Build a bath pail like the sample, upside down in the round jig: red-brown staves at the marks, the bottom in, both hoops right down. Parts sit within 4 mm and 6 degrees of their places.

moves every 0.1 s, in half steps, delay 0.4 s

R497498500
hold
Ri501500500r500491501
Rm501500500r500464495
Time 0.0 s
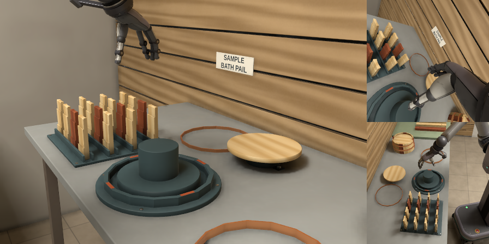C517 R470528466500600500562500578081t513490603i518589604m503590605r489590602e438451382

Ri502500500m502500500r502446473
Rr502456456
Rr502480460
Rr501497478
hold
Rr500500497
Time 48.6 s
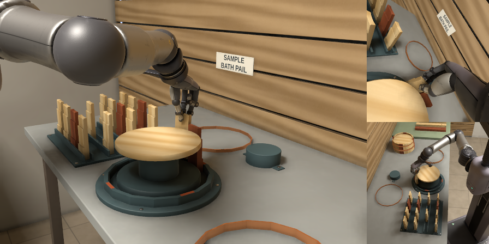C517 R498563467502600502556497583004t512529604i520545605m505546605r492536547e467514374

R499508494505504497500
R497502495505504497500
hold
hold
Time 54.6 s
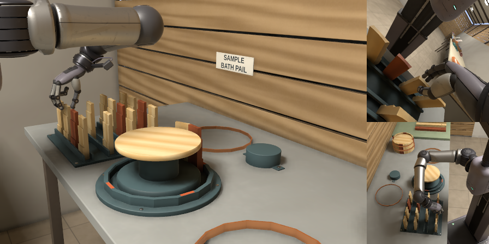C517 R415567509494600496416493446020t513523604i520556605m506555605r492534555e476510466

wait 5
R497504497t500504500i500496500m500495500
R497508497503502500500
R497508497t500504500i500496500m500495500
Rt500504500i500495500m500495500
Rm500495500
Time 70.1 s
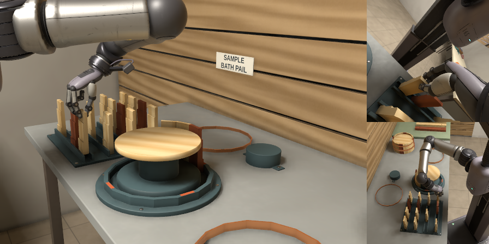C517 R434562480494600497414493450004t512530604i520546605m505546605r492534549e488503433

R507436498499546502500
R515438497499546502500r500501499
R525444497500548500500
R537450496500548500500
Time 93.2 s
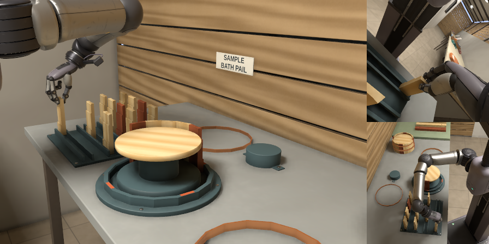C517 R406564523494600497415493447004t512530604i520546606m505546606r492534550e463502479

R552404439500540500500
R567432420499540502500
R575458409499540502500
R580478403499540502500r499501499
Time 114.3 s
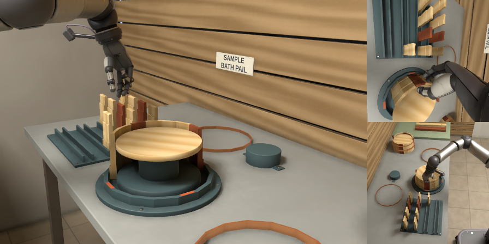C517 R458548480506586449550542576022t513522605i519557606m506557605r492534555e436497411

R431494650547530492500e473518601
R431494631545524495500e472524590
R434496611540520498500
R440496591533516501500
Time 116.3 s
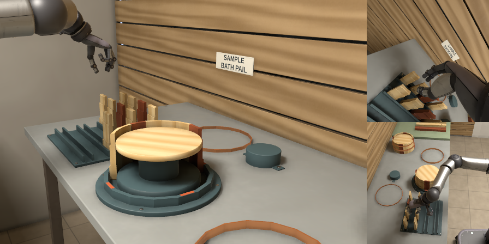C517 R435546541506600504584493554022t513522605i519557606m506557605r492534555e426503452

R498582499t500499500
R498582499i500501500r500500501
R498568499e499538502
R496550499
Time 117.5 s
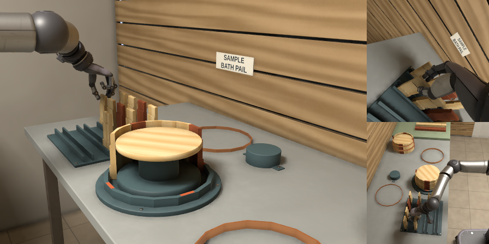C517 R435567541506600504584493554020t513523604i519555605m506556605r492534556e426513452

Rt500504500i500496500m500495500
Rt500504500i500496500
Rt500504500i500496500m500495500
Rt500504500i500495500m500495500
Rt500501500i500499500m500499500
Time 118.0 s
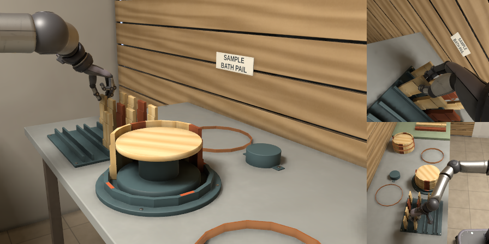C517 R434568542506600504584493554010t513528604i519551605m506551605r492534556e426514453

R497500500t501506498i500498499m499498499r500500499
Rt501511496i499497498m499497497r500500497
Rt501512496i499496498m499496497
Ri499494498m500494497
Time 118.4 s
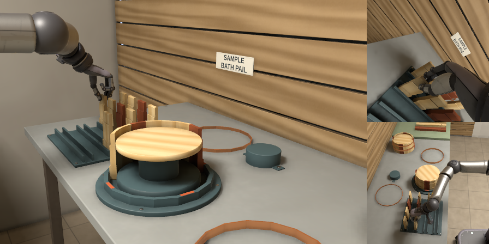C517 R434568541506600504584493554006t513529605i520548606m506547606r492534556e426514453

Rm500494498r500500498
R498496499r500500498
R498484499r500500498
R498468499
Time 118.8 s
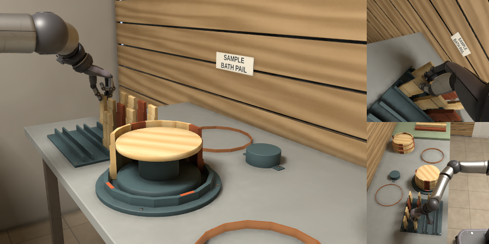C517 R434569542506600504584493554004t513531604i520548605m505548605r492534553e426514453

R497438500500502500500t501511496r500500498
R497412500500504500500e500460500
R497386500500506500500e497448500
R498374496500508500500r500501498e497446497
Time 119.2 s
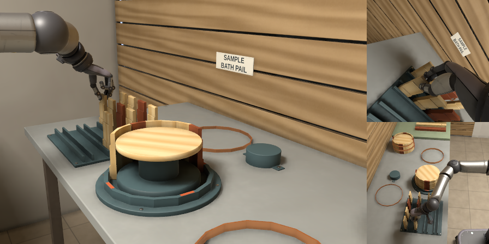C517 R434567541506600504584493554004t513531604i520548605m505548605r492534551e426512453

R501382470500510500500e506446479
R505404440500512500500e519452454
R511442403500512500500e535470421
R514470380500512500500r500501499e542486400
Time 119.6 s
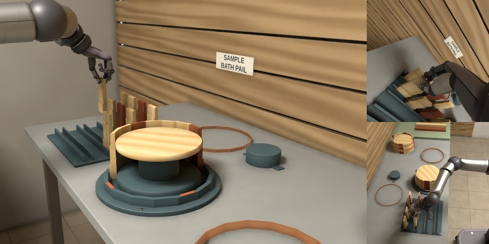C517 R435549541506600504586493551004t513531604i520548605m505548605r492534549e426504453

R517492367498510499500e540494386
R516498364498510499500e533500378
R515500363497512500500e525504376
R513500362499512502500e515508376
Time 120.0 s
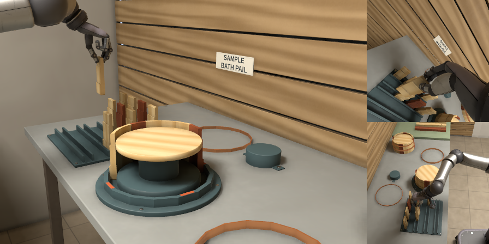C517 R436537527506600504589493545004t513531604i520548605m505548605r492535548e431498441

R515500363499512502500e506510371
R515500363500512500500e494510370
R515500363500512500500e484516364
R515500363497512500500e473520368
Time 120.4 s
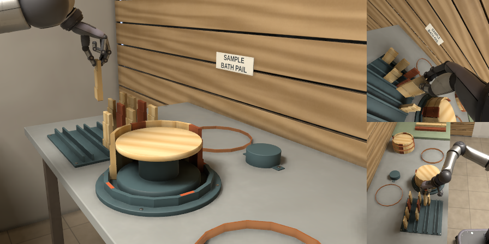C517 R440536504507600503592493539004t513531604i520548605m505548605r492536547e436498420

R515500363497510500500
R515500366497510500500
R515504366500510500500
R517512370500512500500
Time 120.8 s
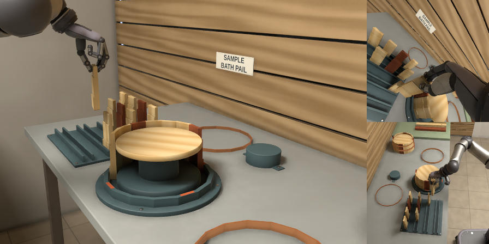C517 R443536479507600503594493532004t513531604i520548605m505548605r492536547e434501396

R522534379500512500500
R528560394497512500500
R531590423497512500500
R532604451497510500500
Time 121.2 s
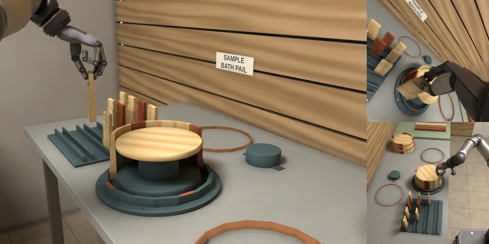C517 R446537455507600503596493526004t513531604i520548605m505548605r492536547e423506373

R526598477500508500500
R519576495
R512546502
R505522504
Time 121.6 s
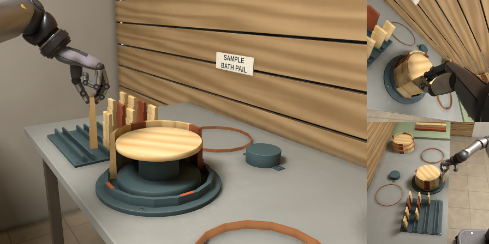C517 R452551440507600501598493520004t513531604i520548605m505548605r492536547e411512360

hold
R499502502
hold
hold
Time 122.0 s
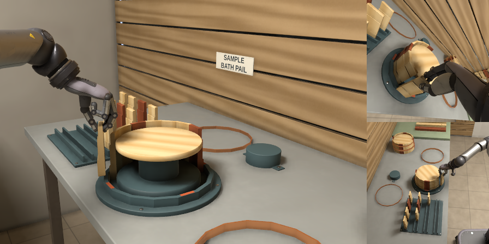C517 R455561439507600502598493518004t513531604i520548605m505548605r492536547e411513360

hold
hold
hold
R499498504
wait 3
R501500498500494497500
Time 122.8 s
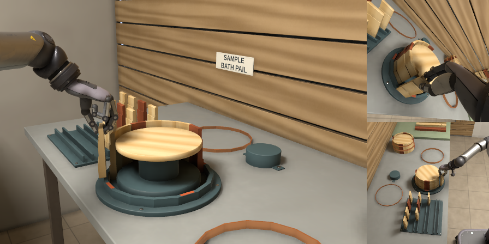C517 R455562439507600502598493518004t513531604i520548605m505548605r492536547e411513360

R507500495501490493500
R515502497
R522502502
R521502506
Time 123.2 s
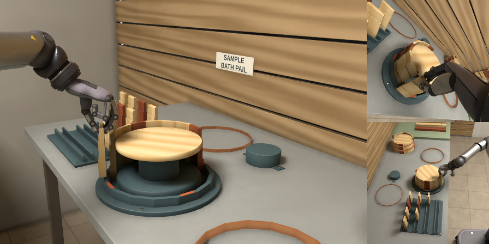C517 R455562439507600502598493518004t513531604i520548605m505548605r492536547e411513360

R515502510
R507502508500502500500
R503502505
hold
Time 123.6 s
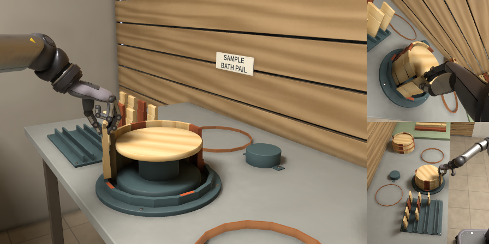C517 R458562439510599502597490522004t513531604i520548605m505548605r492536547e411513360

R500500503500502500500
R497498503
hold
hold
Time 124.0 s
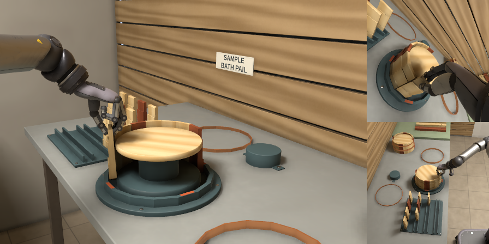C517 R459563440510600502597490521004t513531604i520548605m505548605r492536547e412513361

R499502502
R500506500
R498512499
R499514502
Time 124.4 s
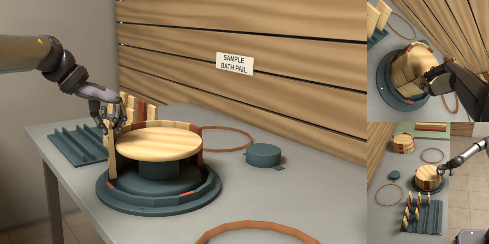C517 R459563440510600502597490520004t513531604i520548605m505548605r492536547e412513361

R501512506499502502500
R504508508499504504500
R502504507499504504500
hold
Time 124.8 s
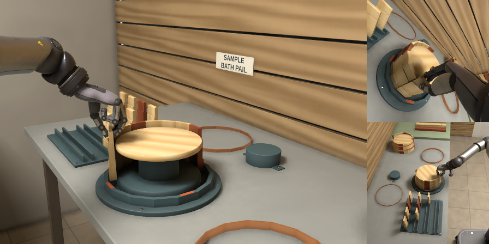C517 R459564440510600502597490521004t513531604i520548605m505548605r492536547e412513361

hold
R499498502
hold
Rt501508498i499495499m500495498r500501500
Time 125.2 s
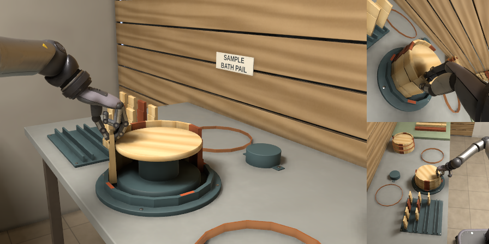C517 R460566441508600502598492519004t513531604i520548605m505548605r492536547e414512363

R499504502t500503499i500498499m500498499r500501500
R500510500502500501500t500499500i500501500m500501500r500499500
Rt500498500i500503500m500503500r500499500
Rt500497500i500504500m500504500
R499502502t500496500i500505500m500504500
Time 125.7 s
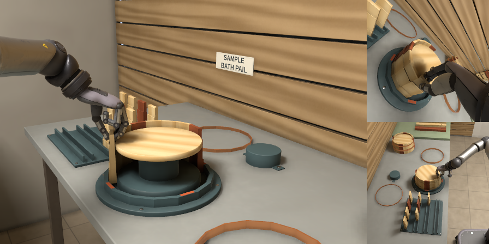C517 R460566441508600502598492519005t513530605i520548605m506548605r492536547e414512363

R499496502t500495500i500505500m500505500r500499504
R497476503500498500500r500498505
R498454512500496500500r500499506
R494452546498490499500r500500505
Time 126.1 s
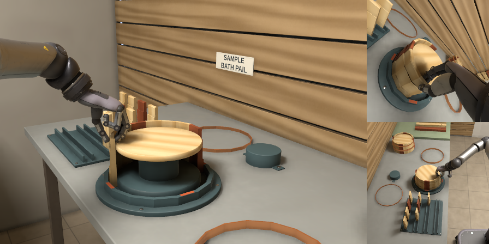C517 R460567441507600502598493519012t512527605i520552605m506552605r492535547e414513363

R492464586498486499500
R489482616498484499500
R489492629500482500500r500500501e576486597
R488496634500482500500e570494607
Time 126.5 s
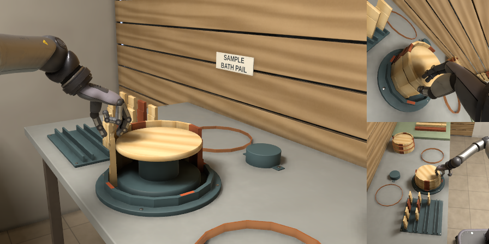C517 R459562443507600503598493521019t512524605i520555605m506555605r492534553e415512364

R486498632500480500500e559494609
R486500632500480500500e550494617
R486500632500482500500e541494612
R486498632500482500500
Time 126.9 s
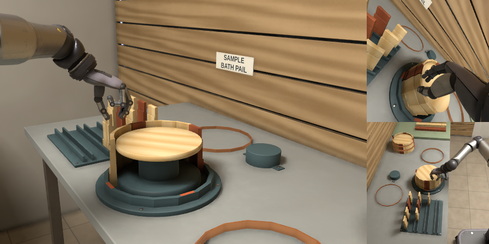C517 R458559464507600502595493531019t512523605i520555605m506555605r492534555e428509380

R485498631500482500500
R485500631500480500500
R487502625500482500500
R491520598501484498500
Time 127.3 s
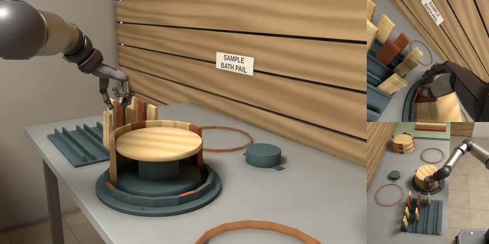C517 R456559487506600503591493542019t512523605i520555605m506555605r492534555e436508401

R492538565501488498500
R495542532e499524527
R496534512e498520512
Re500514500
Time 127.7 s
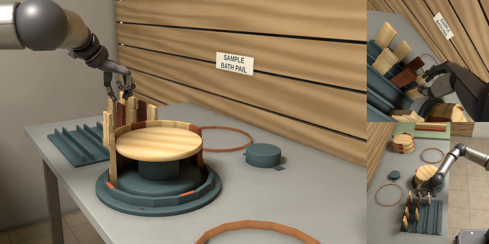C517 R454560509506600503586494551019t512523605i520555605m506555605r492534555e437508420

hold
R497500500
hold
hold
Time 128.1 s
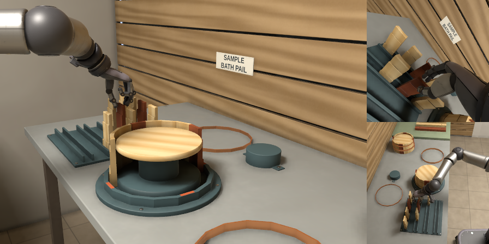C517 R453567513506600503584493554019t512523605i520555605m506555605r492534555e436511424

R497504500502500501500t500505500i500495500m500495500
R494508501
R494508501t500505500i500495500m500495500
Rt500505500i500494500m500495500
Rt500505500i500495500m500495500
Rt500505500i500494500m500494500
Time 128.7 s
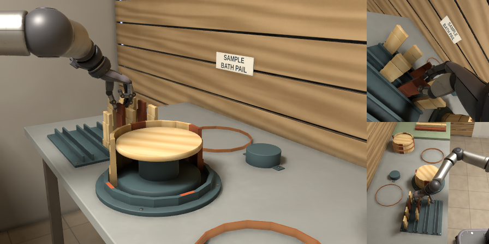C517 R453568513505600504584493554013t512526605i520552606m506552605r492534555e437512424

Rt500503499i499498499m499499499
Rt501508497i499496498m499498498r500500499
Rt501512495i498495497m499496497r500500497
Rt502513496
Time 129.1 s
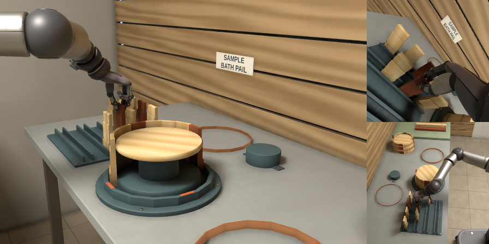C517 R453568513505600504584493554006t512529605i520547606m506547606r492534555e437512424

Ri499494498m500494498
Rr500500498
R497486500t501511496r500500498
R499470502
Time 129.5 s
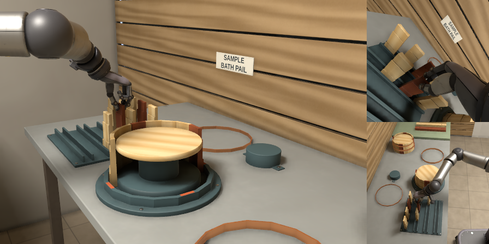C517 R453569513505600504584493554004t512530604i520547605m505548605r492534553e437512424

R499442502m499494497r500500498
R498416499
R498392493e500458484
R497376485r500501498e499454476
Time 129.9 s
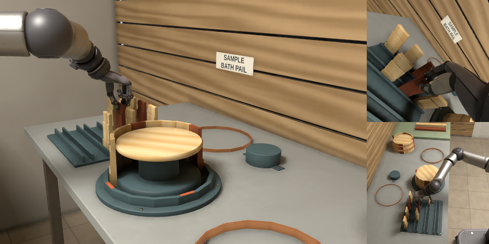C517 R453567513505600504584493554004t512530605i520547606m506547606r492534551e437511423

R498374465e498454465
R496384441e496458441
R497408411e495472414
R498434388r500501499e489486392
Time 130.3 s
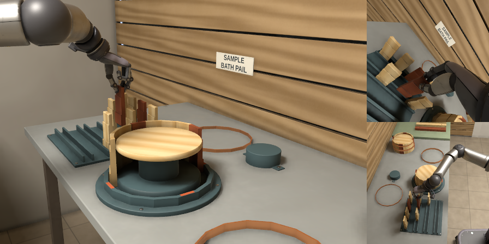C517 R453550512505600504584493554004t512530604i520547605m505547605r492534549e437504421

R497464372e482502378
R497482367e472512372
R498494365e461522369
R499498364e449528369
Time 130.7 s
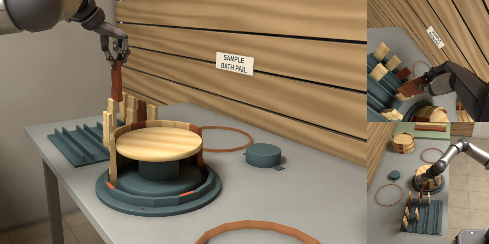C517 R453533498506600505584493554004t512530604i520547605m505547605r492535548e436498408

R498500362e436532375
R498500362e425540379
R498500365
R499500366
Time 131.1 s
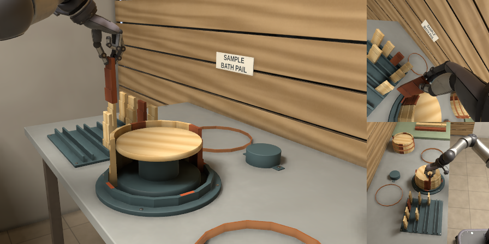C517 R453531474506600505584493554004t512530604i520547605m505547605r492536547e430502385

R501510368
R503528372497500500500
R509560392
R514588419
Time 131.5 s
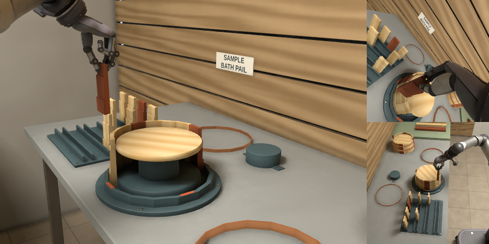C517 R454531450506600505584493554004t512530604i520547605m505547605r492536547e415509364

R519610454e440512470
R519618482
R517604501
R512580507
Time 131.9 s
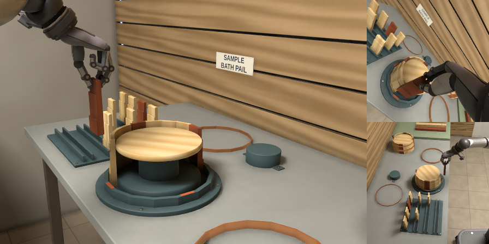C517 R455540430506600504584493554004t512530604i520547605m505547605r492536547e398517352

R507548508
R503524505
hold
hold
